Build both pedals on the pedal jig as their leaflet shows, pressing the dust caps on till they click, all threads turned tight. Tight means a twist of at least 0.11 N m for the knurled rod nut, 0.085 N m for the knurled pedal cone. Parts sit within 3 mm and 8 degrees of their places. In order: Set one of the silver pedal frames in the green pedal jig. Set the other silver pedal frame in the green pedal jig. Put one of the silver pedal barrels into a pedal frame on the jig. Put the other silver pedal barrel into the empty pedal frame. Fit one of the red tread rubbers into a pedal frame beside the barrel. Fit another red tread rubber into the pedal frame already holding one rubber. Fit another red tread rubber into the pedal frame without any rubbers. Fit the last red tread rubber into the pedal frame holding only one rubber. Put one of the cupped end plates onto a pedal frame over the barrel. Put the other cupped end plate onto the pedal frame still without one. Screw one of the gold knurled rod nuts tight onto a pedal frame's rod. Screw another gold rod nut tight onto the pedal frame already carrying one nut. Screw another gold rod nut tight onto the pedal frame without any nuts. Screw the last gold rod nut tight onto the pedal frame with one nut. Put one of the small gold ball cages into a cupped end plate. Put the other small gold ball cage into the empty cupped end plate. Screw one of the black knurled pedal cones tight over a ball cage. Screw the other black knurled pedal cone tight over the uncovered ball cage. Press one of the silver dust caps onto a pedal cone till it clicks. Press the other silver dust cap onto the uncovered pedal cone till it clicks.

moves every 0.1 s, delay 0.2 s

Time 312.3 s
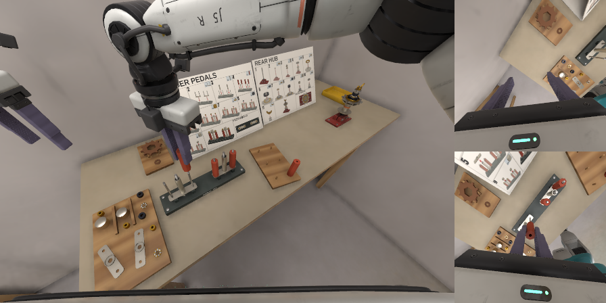C549 R473577314500600500589500454022e545497294 L387568319500600500598500481092e373507246 E499548

hold
R500502500
R500504501
R500506501
R500507500
R500506500
R500504500
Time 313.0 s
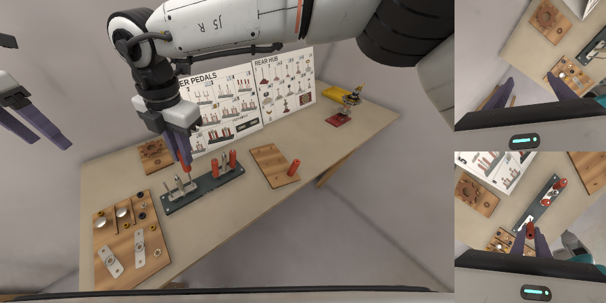C549 R473579314500600500589500454022e544498295 L387568319500600500598500481092e373507246 E499548

R500504500
R500505500
R500504500
hold
hold
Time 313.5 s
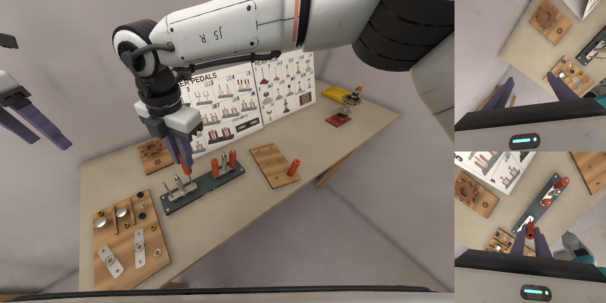C549 R473581314500600500589500454022e544499295 L387568319500600500598500481092e373507246 E499548

hold
R500507500
R500516500
R500523500
R500527500
R500529500
